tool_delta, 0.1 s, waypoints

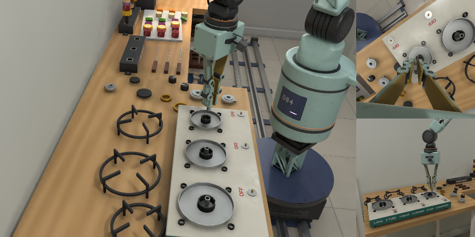R 139 607 948, 1 100 2, -68 2 -73, 11. Base. Camera 743, 4 59 81, 100 -7 0

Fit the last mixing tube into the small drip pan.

R505514513498502500496 B500500500
